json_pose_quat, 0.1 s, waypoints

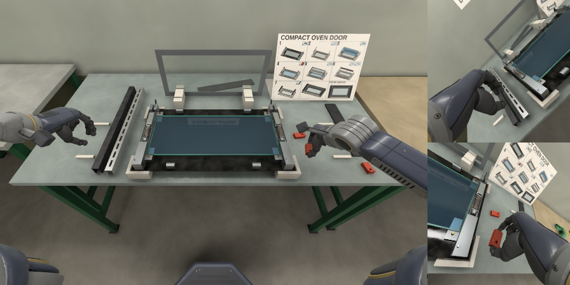R 507 -338 922, 0 0 -100, 96 -29 0, 24, tips 15 21 124, 15 74 125, 7 45 63, -10 43 56, -22 42 50. L 469 372 1031, 17 -5 -98, -95 25 -18, 17, tips 15 -31 125, 23 -63 125, 6 -63 126, -10 -40 66, -21 -40 59. Base. Head 0 51. Camera 108 0 1455, 62 0 -78, 0 -100 0
{"right": {"position": [0.507, -0.338, 0.922], "rotation": [0.002, -0.802, -0.598, 0.000], "gripper": 0.024, "thumb": [0.015, 0.021, 0.124], "index": [0.015, 0.074, 0.125], "middle": [0.007, 0.045, 0.063], "ring": [-0.010, 0.043, 0.056], "little": [-0.022, 0.042, 0.050]}, "left": {"position": [0.469, 0.372, 1.031], "rotation": [0.053, -0.607, 0.789, -0.072], "gripper": 0.017, "thumb": [0.015, -0.031, 0.125], "index": [0.023, -0.063, 0.125], "middle": [0.006, -0.063, 0.126], "ring": [-0.010, -0.040, 0.066], "little": [-0.021, -0.040, 0.059]}, "base": [0.000, 0.000, 0.000], "head": [-0.001, 0.895]}

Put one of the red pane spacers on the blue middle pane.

{"right": {"position": [0.513, -0.252, 0.931], "rotation": [0.005, -0.723, -0.691, 0.000], "gripper": 0.009, "thumb": [0.016, 0.033, 0.121], "index": [0.016, 0.060, 0.123], "middle": [0.007, 0.044, 0.063], "ring": [-0.010, 0.042, 0.056], "little": [-0.021, 0.042, 0.051]}, "left": {"position": [0.469, 0.371, 1.031], "rotation": [0.052, -0.607, 0.790, -0.072], "gripper": 0.016, "thumb": [0.015, -0.030, 0.125], "index": [0.023, -0.062, 0.126], "middle": [0.006, -0.062, 0.125], "ring": [-0.010, -0.040, 0.065]}, "head": [0.004, 0.894]}
